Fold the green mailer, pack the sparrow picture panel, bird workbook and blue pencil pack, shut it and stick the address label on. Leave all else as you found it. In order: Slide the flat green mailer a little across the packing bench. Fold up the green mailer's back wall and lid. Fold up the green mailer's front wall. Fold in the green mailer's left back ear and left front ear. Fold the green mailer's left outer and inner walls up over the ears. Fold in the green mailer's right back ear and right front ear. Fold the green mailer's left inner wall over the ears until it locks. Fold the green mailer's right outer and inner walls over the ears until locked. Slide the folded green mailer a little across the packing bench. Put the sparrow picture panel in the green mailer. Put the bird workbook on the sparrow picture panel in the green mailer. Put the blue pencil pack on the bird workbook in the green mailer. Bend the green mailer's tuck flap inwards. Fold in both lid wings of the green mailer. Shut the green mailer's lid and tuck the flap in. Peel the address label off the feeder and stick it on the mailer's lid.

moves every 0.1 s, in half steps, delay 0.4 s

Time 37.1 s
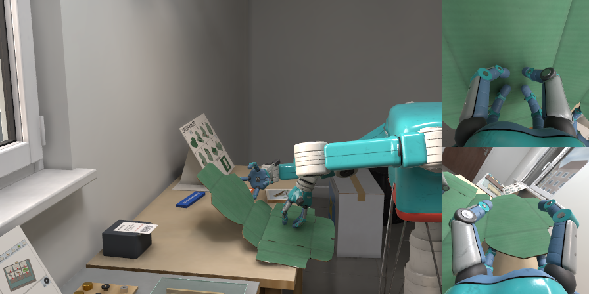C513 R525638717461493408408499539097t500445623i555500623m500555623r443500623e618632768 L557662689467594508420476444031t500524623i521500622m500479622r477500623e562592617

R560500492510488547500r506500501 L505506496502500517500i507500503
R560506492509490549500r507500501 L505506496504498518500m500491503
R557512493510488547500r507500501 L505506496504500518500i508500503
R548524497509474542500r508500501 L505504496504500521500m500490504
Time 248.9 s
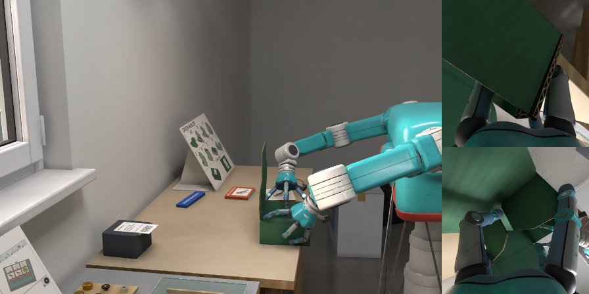C513 R555658708492575434489433426091t500464623i584500618m500568623r418500618e617608786 L547659650441577526573564476093t500528621i520500625m500422619r497500619e566597568

Lt500497502
Lt500496502i490500498
Li494500499r511500491
hold
Lt500500498
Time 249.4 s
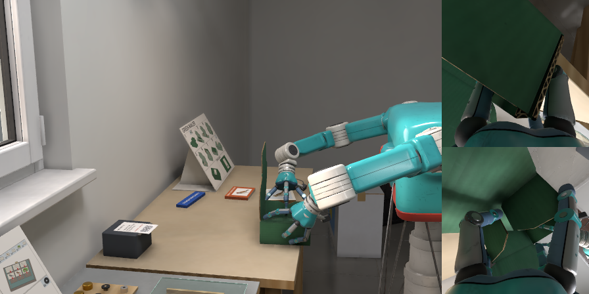C513 R555658708492575434489433426091t500464623i584500618m500568623r418500618e617608786 L547659650441577526573564476092t500528621i517500625m500422619r498500618e566597568

hold
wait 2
Lt500502500
hold
Lt500503500
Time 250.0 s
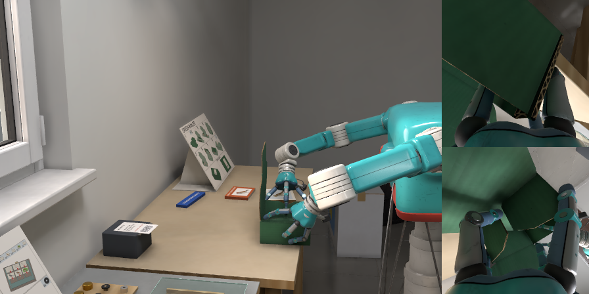C513 R555658708492575434489433426091t500464623i584500618m500568623r418500618e617608786 L547659650442577526573564476090t500526622i516500626m500422619r498500618e566597568

hold
L503502502
L503504502t500499500
L503502502
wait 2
Lt500498500m500513504
hold
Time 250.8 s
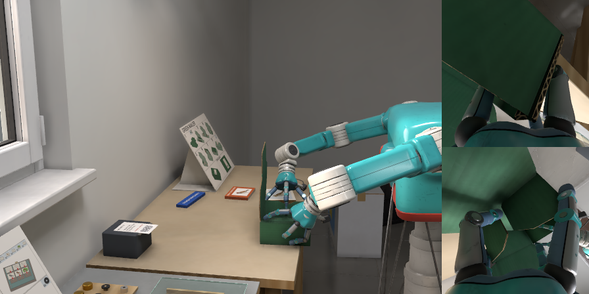C513 R555658708492575434489433426091t500464623i584500618m500568623r418500618e617608786 L547659650441577526573564476093t500529621i516500626m500422619r498500618e566598568

Lt500497500m500516505
Lt500497500m500519505
Lm500519505
hold
Lm500517505r512500491
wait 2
L503506502
L503508502
L503512502
L503514502
R502502497 L504514500
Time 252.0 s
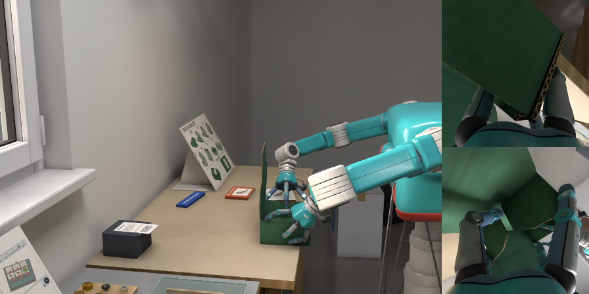C513 R555658708492575434489433426091t500464623i584500618m500568623r418500618e617608786 L547659651441576526572565475086t500526622i515500626m500427621r497500618e566598568

hold
hold
Lt500503500i500500498r506500500
Lt500505500i503500499r508500499
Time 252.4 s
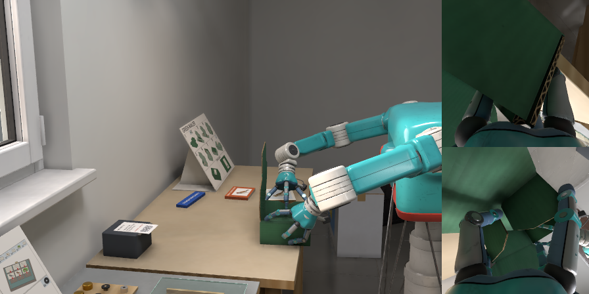C513 R555658708492575434489433426091t500464623i584500618m500568623r418500618e617608786 L547659651440576527572565475086t500526622i515500626m500427621r497500618e566598568

Lt500506499i505500499
Lt500506499i502500498r510500497
Lt500503500i497500497r512500495
Lt500499501i491500496r514500492
hold
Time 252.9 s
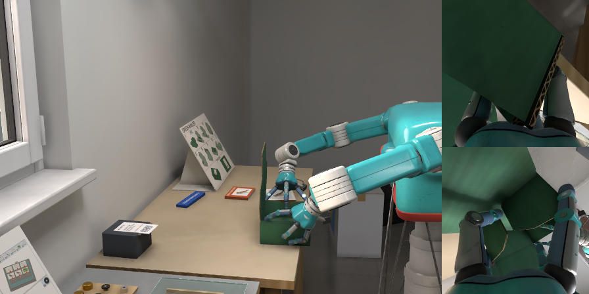C513 R555658708492575434489433426091t500464623i584500618m500568623r418500618e617608786 L547659651440575527571566475088t500528621i517500625m500426621r497500620e566598568

hold
hold
hold
Ri503500498r495500497 Lt500497500r503500496
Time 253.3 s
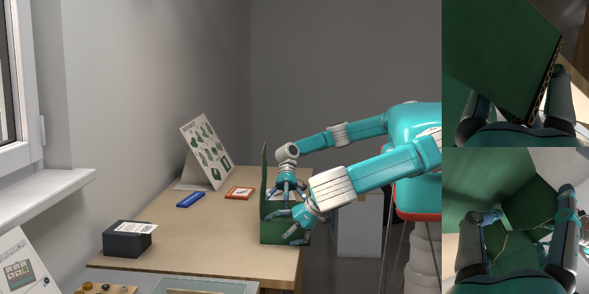C513 R555658708492575434489433426091t500464623i584500618m500568623r418500618e617608786 L547659650440575527571566476091t500531621i518500623m500426621r498500621e566598568

Rt500501499i505500497r492500495 Lr502500497
Ri506500496r491500494 Lr502500497
Rt500499500i504500497r494500495 Lt500497499i496500498r507500494
Ri499500501r501500500 Lt500496499r511500492
Ri498500501r504500503 Lr514500490
Rr505500504
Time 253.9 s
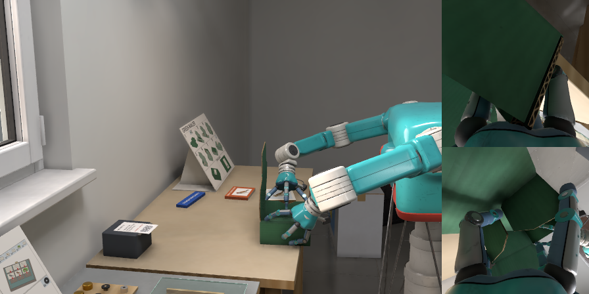C513 R555658708492575434489433426090t500464623i587500616m500568623r414500616e617609786 L547660651440575527571566475089t500529622i515500623m500426621r497500619e566599568

hold
Rr507500504 Lt500501500r505500499
Rr509500506 Lt500503500r508500498
Rr512500506 Lt500504500r509500498
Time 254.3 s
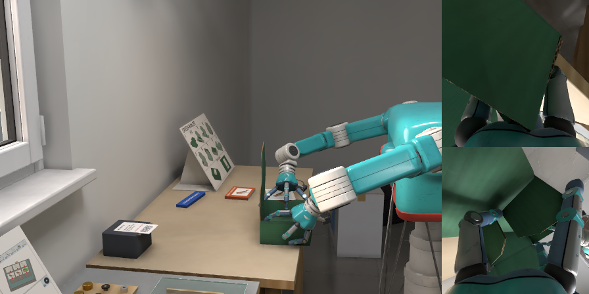C513 R555658708492575434489433426091t500464623i590500614m500568623r411500614e617609786 L547660651440576527572565475087t500527622i515500623m500427621r497500618e566599568

Rr513500507 Lr510500497
Ri496500502 Lr512500494
Ri494500504r513500506 Lt500500501r514500491
hold
hold
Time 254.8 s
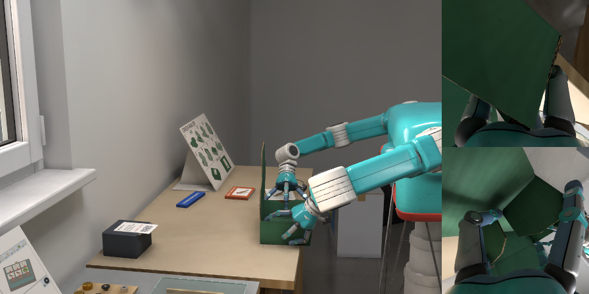C513 R555658708491575434489433426091t500464623i589500614m500568623r414500616e617609786 L547660651440575527572565476088t500529621i516500623m500427621r497500620e566599568

Rr511500506
Rr510500506
Rr509500506
hold
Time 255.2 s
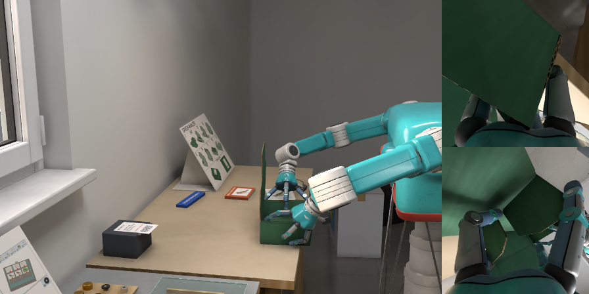C513 R555658708491575434489433426091t500464623i589500614m500568623r416500617e617609786 L547660651440576527571565475089t500529622i516500623m500427621r497500620e566599568

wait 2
L503508499
L503504499
R500500496 L503502499
R498498495 L503500499
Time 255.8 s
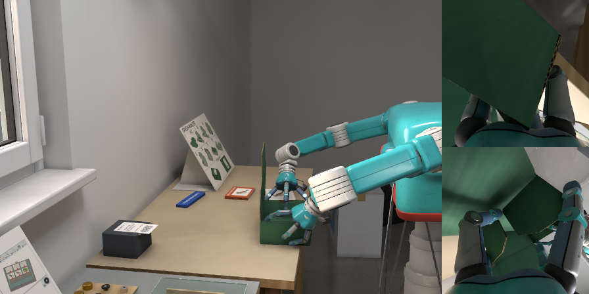C513 R555658708491575434489433426091t500464623i588500615m500568623r415500617e617608786 L547660651440575527571565475089t500529622i516500623m500427621r498500620e566599568

hold
hold
hold
Lt500498499m500492496r505500495
Lm500488494
